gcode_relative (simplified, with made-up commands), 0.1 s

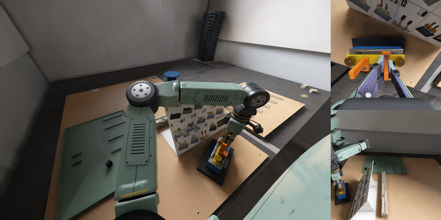R 364 -460 136, 2 1 -100, 37 -93 0, 7. Base. Camera 230 -45 576, 67 -41 -62, -52 -86 0

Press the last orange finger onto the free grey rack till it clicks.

G91 G1 X0.4 Y0.4 Z-2.1 A0.0 B0.0 C0.0 S0.0
